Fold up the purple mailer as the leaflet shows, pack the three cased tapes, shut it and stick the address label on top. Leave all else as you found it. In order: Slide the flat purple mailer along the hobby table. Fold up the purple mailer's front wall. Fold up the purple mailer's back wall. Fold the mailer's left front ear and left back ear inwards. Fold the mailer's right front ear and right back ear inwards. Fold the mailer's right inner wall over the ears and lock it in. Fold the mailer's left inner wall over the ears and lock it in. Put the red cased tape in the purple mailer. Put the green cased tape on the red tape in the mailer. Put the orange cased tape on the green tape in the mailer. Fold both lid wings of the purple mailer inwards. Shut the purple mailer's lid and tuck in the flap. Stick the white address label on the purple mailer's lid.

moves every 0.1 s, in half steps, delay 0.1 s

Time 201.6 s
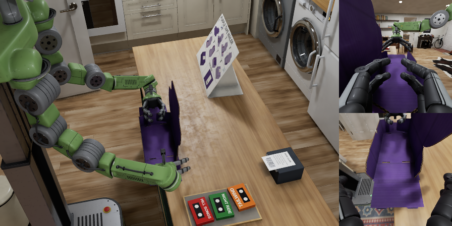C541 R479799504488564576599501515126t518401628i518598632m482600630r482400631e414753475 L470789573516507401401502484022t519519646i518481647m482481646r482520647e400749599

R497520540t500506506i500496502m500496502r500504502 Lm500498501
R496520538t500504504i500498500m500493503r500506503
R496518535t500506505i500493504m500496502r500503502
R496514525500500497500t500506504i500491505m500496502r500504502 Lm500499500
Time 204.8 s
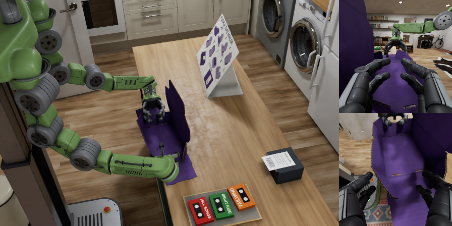C541 R478802515489564576599499515110t518442647i518568644m482557646r482443647e411756479 L469790572516506402401502484022t519519646i518481647m482481647r482520647e399750599

R502506496i500489503
hold
Lm500499500
hold
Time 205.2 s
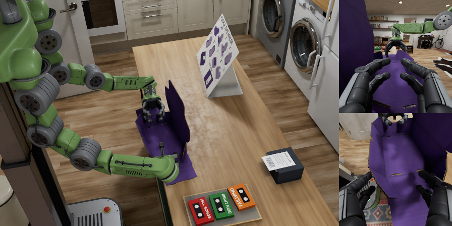C541 R478802515489564576599499515098t518443647i518558647m482557646r482443647e411756479 L469790572516506402401502484022t519519646i518481647m482481647r482519647e399750599

hold
R501502502500498503500t500502500i500497500m500497501r500502500
R500502507t500505501i500490501m500488501r500511501
R500502510t500499500i500499500m500497500r500501500
R500502510i500496500m500496500r500504500
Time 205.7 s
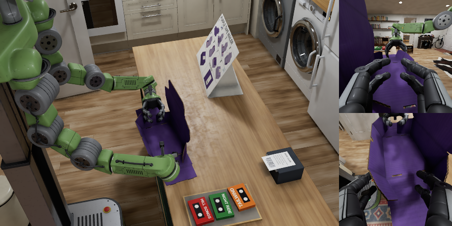C541 R477802517487564575599500516091t518445647i518552647m482550647r482449647e411756479 L469790572516506402401502484022t519519646i518481647m482481647r482519647e399750599

R500502513i500497499r500502499
R499504516i500497500m500497500
R498504521t500505500i500498500m500497500
R496504528t500514500i500486500m500485499r500513500e482510519 Lm500498500
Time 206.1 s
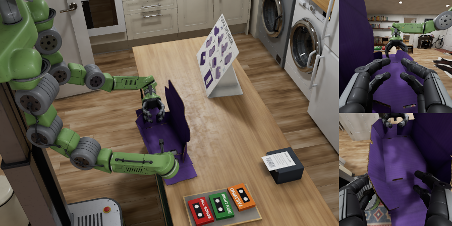C541 R477802521487564575599500516091t518443647i518550647m482549647r482451646e410756480 L469790572516506402401502484022t519519646i518481647m482481647r482519647e399750599

R496502531t500525499i500471497m500470496r500529497
R497502532t500525498i500467495m500467494r500533495
R496502531t500497500i500510500m500512501r500490500
R496504531t500496501i500513502m500515503r500486502
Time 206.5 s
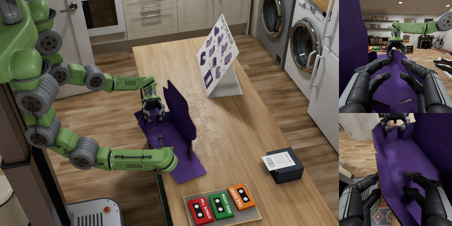C541 R476802527487565575599500516039t518467646i518522644m482520643r482478644e408757482 L469790572516506401401502484022t519519646i518481647m482481646r482519647e399750599

R498504527t500488501i500520502m500522503r500479503
R495504524t500493500i500512500m500512500r500488500
R496502518
R498502511t500499500i500503500m500503500r500497500 Lm500498501
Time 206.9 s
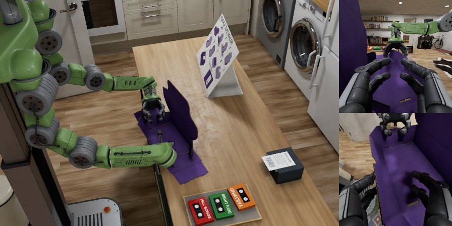C541 R475802534487565575599500516077t518453647i518546647m482546647r482454647e407758484 L469790572516506401401502484022t519519646i518481647m482481646r482519647e399750599

R502502496t500500499i500501500m500501500r500499500
R504504482t500501500
R505502474t500504500i500494500m500494500r500507500 Lm500499500
R506502471t500503500i500498500m500498500r500502500
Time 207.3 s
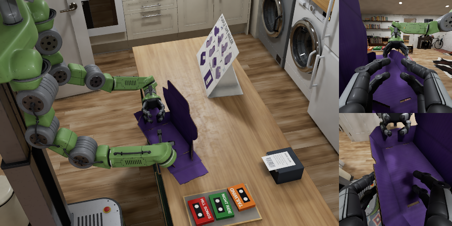C541 R475802533488564576599500516077t518453647i518547647m482547647r482453647e407758484 L469790572516506401401502484022t519519646i518481647m482480647r482519647e399750599

R506504468t500504500i500494500m500495500r500505500
R506504465t500513499i500482498m500483498r500517498
R507502462t500502500i500497500m500497500r500503500 Lm500499500
R507502462t500511499i500485498m500485498r500516498
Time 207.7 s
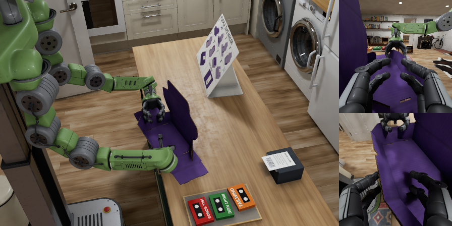C541 R476802525488564576599500516054t518464646i518534646m482534646r482466646e409757481 L469790572516506401401502484022t519519646i518481647m482480647r482519647e399750599

R507502462t500497500i500505500m500505500r500495500
R506504465t500498500i500505500r500495500
R505504476 Lm500500499
hold
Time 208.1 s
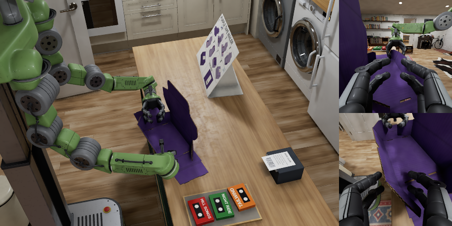C541 R477802518488564576599500516060t518462646i518538646m482538646r482462646e410756480 L469790572516506401401502484022t519519646i518481647m482481647r482519647e399750599

hold
hold
R496504505494494499500 L498506494494502512500
R490506513489488498500 L498504494493500518500m500498501
R486508515486486495500 L498506494494500519500
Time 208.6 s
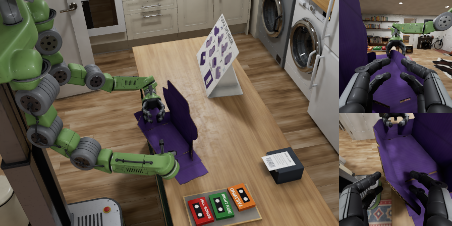C541 R477802519486566574598500518061t518461646i518539646m482539646r482461646e411756480 L469790572516505401401500484022t519519646i518481647m482482646r482519647e400750599

R485508516486486495500t500499500 L498506494493502520500m500497501
R484506515488488497500 L498504494493502520500
R482506513489490498500t500498500i500502500m500502500r500498500 L496506495493502520500
R478506507494492499500 L496506495493502520500
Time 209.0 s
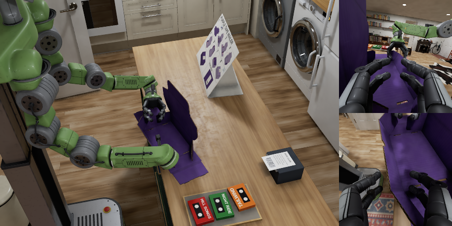C541 R473803523482573566596500527062t518461646i518539646m482539646r482461646e409756482 L470789572516505401402489484022t519519646i518481647m482481647r482519647e400749599

R472504503497496500500t500498500i500502500m500503500r500497500 L496506495494500522500
R467504500 L495506494494500522500
R464504499t500498500i500502500m500502500r500498500 L495506494493500520500
R464502499 L495508494494502515500
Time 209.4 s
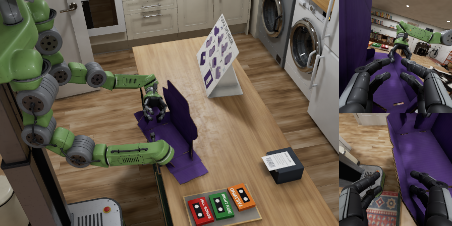C541 R467804524480576562595500530066t518459646i518541646m482542646r482459646e403756483 L471787572515505401404477484022t519519646i518481647m482481647r482519647e401747600

R464502499t500498500i500503500m500501500r500498500
R464504499 L492512493495500506500
R463504498t500498500i500503500m500500501r500497500
R463504498
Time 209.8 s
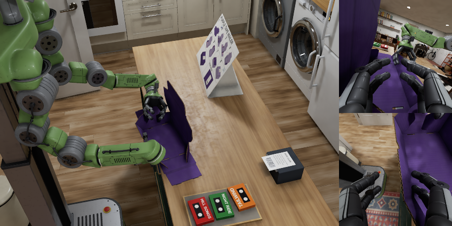C541 R459804524480576562595500530070t518457646i518543646m482546646r482457646e396757484 L471787573515505401405473485022t519519646i518481647m482481647r482519647e402747600

R466504498t500498500i500502500m500499500r500497500
R466504498t500498500m500497500
R470504497m500495500
R482502493
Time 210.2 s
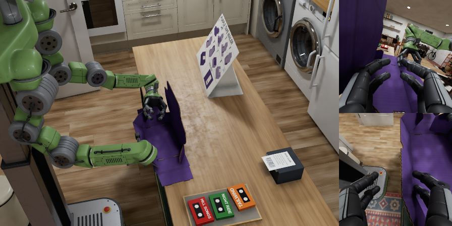C541 R452804525481576563595499530074t518455646i518545646m482551646r482454646e388757484 L471787572515505401405473484022t519519646i518481647m482481647r482519647e402747600

R496500485t500497500i500504500m500495500r500497500
R510494467t500496500r500496500
R522488449t500497500r500497500
R527482437t500495500i500505500m500501501r500495500
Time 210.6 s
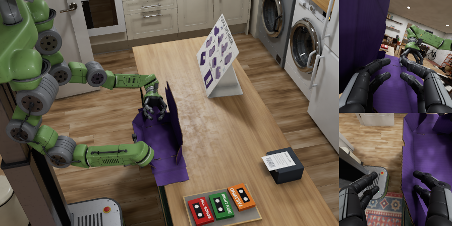C541 R450803522480575563595500531080t518452646i518548646m482550646r482452646e387756484 L471787572515505401405473484022t519519646i518481647m482481647r482519647e402747600

R529480433t500498500i500502500m500500501r500498500 Lm500497500
R535480436t500494500i500507500m500507501r500493500
R539484443501500502500t500499500i500501500m500502500r500499500
R550492457504504502500t500495500i500506500m500507499r500494500
